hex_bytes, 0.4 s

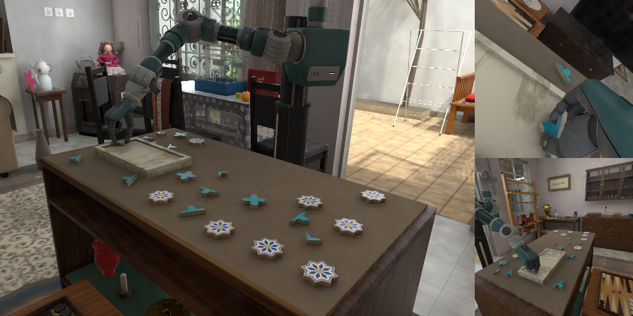R -375 357 1152, 0 100 0, -69 0 -73, 12, tips 15 27 125, 15 67 126, 6 43 66, -10 41 58, -21 40 53. Base. Camera 1229, 1 33 94, 100 -3 0

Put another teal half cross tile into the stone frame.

8067FB627800800800DCD8008008008038037F480181483A8017FD82B7FB801812800800800
